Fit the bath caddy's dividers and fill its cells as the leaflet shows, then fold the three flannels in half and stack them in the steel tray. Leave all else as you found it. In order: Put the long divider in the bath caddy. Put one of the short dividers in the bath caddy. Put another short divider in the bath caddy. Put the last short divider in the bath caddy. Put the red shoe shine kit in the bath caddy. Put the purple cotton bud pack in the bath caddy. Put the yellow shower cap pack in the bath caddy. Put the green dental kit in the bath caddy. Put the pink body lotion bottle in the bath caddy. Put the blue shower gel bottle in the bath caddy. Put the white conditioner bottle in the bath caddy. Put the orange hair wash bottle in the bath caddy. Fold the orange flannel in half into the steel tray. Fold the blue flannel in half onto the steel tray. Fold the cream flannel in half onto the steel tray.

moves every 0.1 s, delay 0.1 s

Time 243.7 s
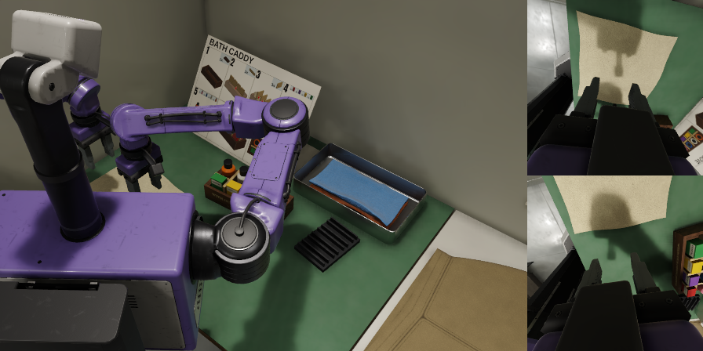C545 R429730467500600500565500576051e511667454 L394730497500600500565500576051e345634443

hold
hold
hold
hold
R497507504 L497507505
R494516509 L494516510
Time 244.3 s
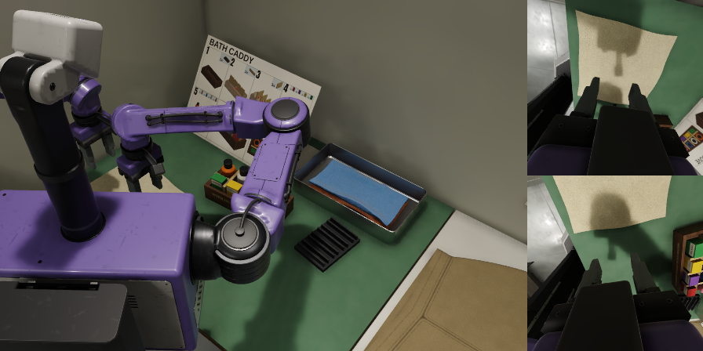C545 R429730467500600500565500576051e512667453 L395730497500600500565500576051e345634443

R490526516500501500500 L490527516500501500500
R487533520e485522506 L487533520
R485536522e483525506 L486537523500502500500
R486537521500501500500e481527506 L486537523
R488535518e484524503 L488535519e502516510
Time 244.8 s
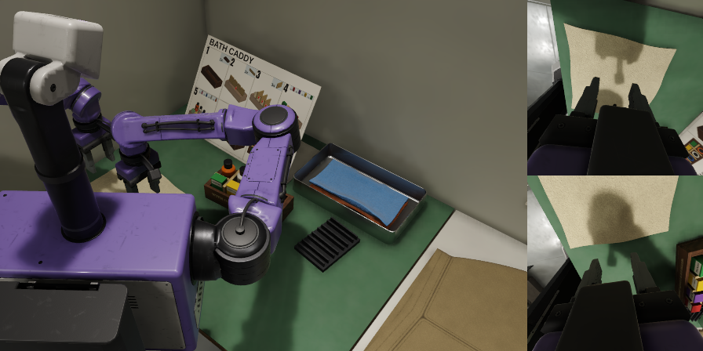C545 R425742474500600499566500575051e506674456 L391742504500600499566501575051e346643449

R491534513e487522502 L491533514501501500500e504522512
R495529508501501501500e493520500 L495529508
R498526504 L498526504
R500524502 L500523501
R500524500 L500523500
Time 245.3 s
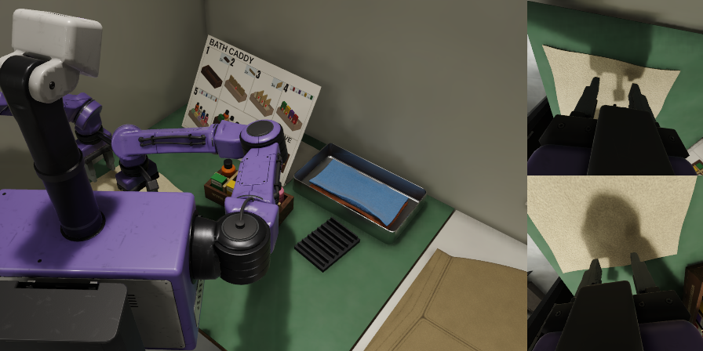C545 R421757480500600499567500574051e500684457 L387757510500600500567501574051e348652455

R500519500 L500519499
R499514499 L500514500
R500507500 L500507500
hold
hold
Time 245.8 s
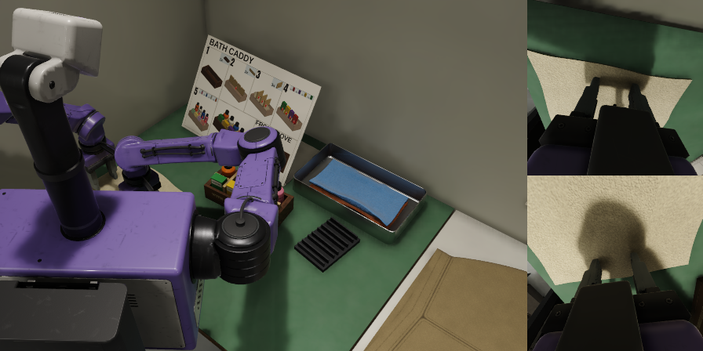C545 R421765480500600500567500574051e499688456 L387765510500600500567500574051e349657457

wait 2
R500501499 L500501500
R500502499 L500503500
R500503500 L500504500
R500503500500500500497 L500504500500500500497
R500504500500500500509 L500504500
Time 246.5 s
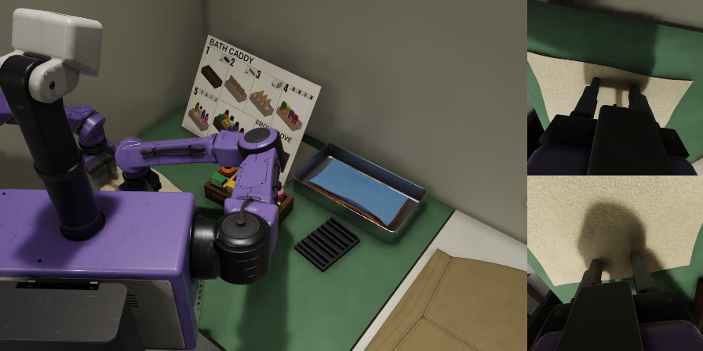C545 R421766480500600500567500574051e499688456 L387766510500600500567500574051e349658457

R500504500
hold
L500503500
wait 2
R500503500500500500493 L500503500500500500493
hold
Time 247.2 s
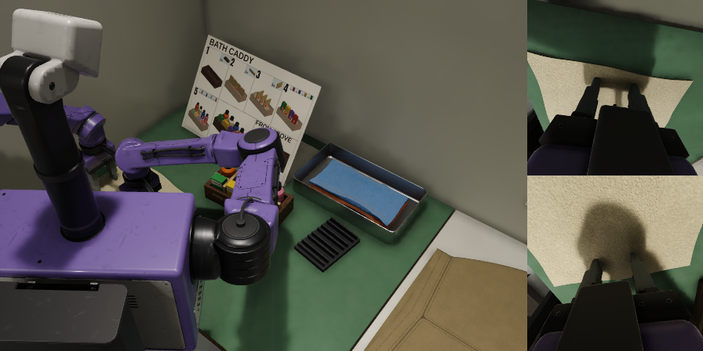C545 R421766480500600500567500574048e499688456 L387766510500600500567500574049e349658457

hold
hold
R500503501500500499493 L500503500499500500493
hold
hold
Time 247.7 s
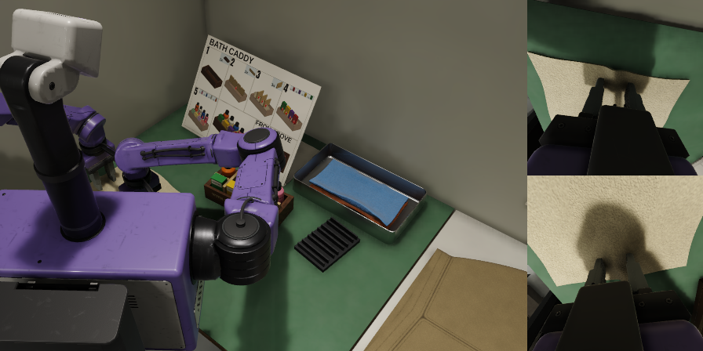C545 R421766480500600500567500574037e498688456 L387766510499600500567500574037e349658457

hold
R501503501500500500493 L500503500500500500493
hold
hold
hold
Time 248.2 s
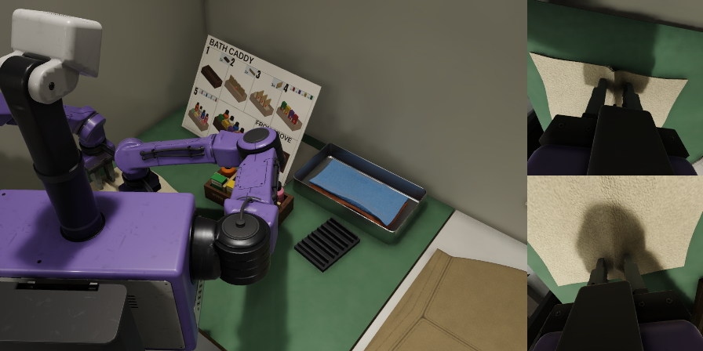C545 R421766480500600500567500574031e498688456 L387766510499600500567500574031e349658457

R501503501500500500493 L500504500499500500493
hold
L500503500
hold
R501504501499500500493 L500503500500500500493
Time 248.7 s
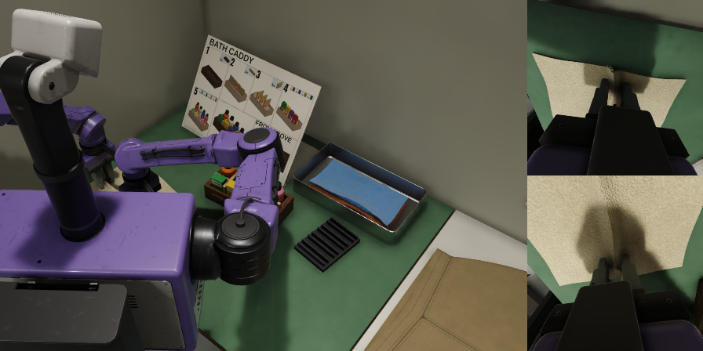C545 R421766480500600501567500574025e498688456 L387766510499600500567500574025e349658457

hold
R500503500
hold
R500503501500500499493 L500503500500500500493
hold
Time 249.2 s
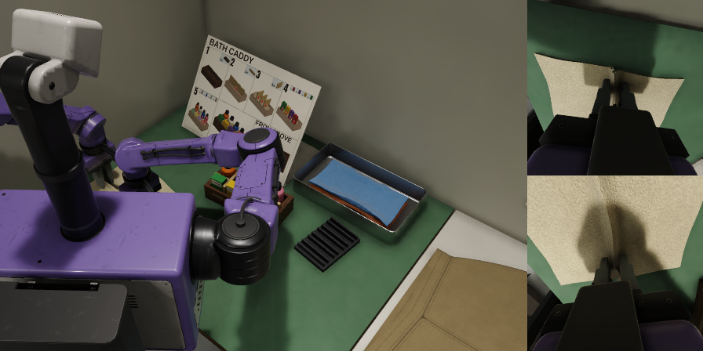C545 R421766480500600500567500574013e498688456 L387766510499600500567500574013e349658457

hold
hold
R501503501500500500495 L499504500499499499495
hold
R501503500500500500497 L500503500499500500497
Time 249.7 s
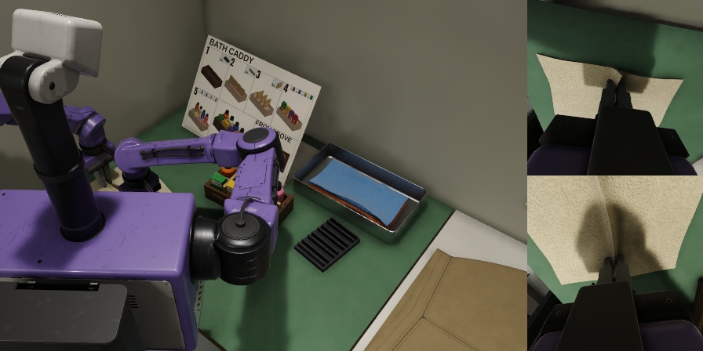C545 R421766480500600500567500574009e498688456 L387766510500600500567500574007e349658457

hold
R501504500500500500497
L500504500500500500500
R501503500 L500503500500500500497
L500503500500500500504
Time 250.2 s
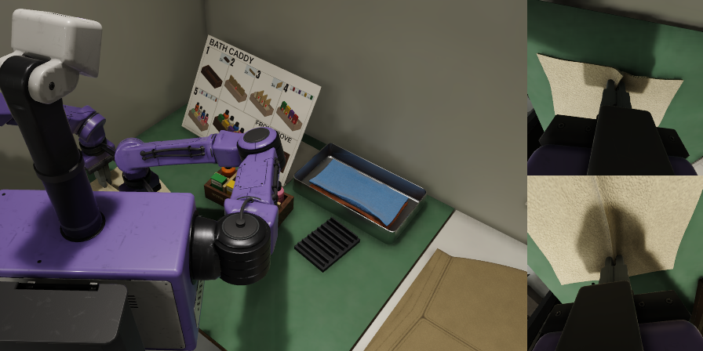C545 R421766480500600501567500574005e498688456 L387766510500600500567500574005e349658457

hold
R501503500499500500504
hold
hold
hold
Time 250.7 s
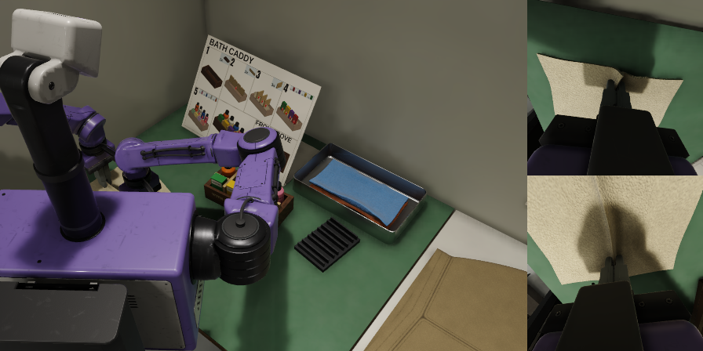C545 R421766480499600500567500574005e499688456 L387766510500600500567500574005e349658457

hold
R501497500 L500497500
R501491500 L500491500
R500482500 L500482500
R500474500e504486501 L500474500
R500470499e503486501 L500470500
R500470500e502485501 L499470499
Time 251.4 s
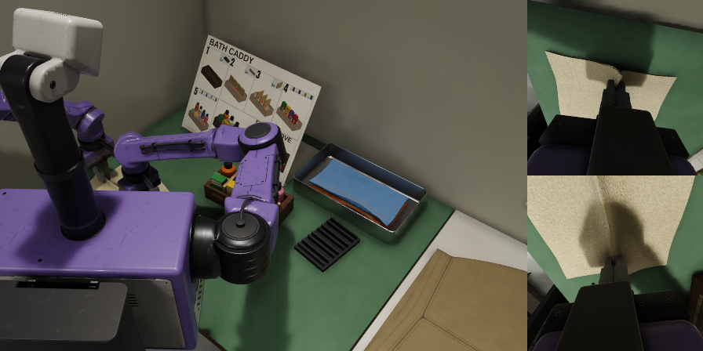C545 R421760480500600500567500574005e499685457 L387760510500600500567500574005e348655456

R500471500e500484501 L499470500
R500471500e502484501 L499471500
R500470500e502483500 L500470500e500488497
R500470500e501483499 L500471500e498485492
R500471500e501484499 L501471500e499486491
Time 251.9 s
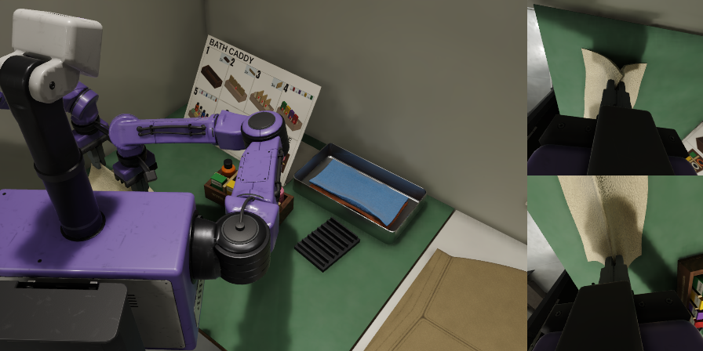C545 R421746480500600500567500574005e501677457 L387746510500600500567500574005e345647452

R500470500e500484499 L500470500
R501471499e502483498 L500470500
R500470500e500482498 L500470500
R500471500e499483498 L500471500
R500471500e498484498 L500471500
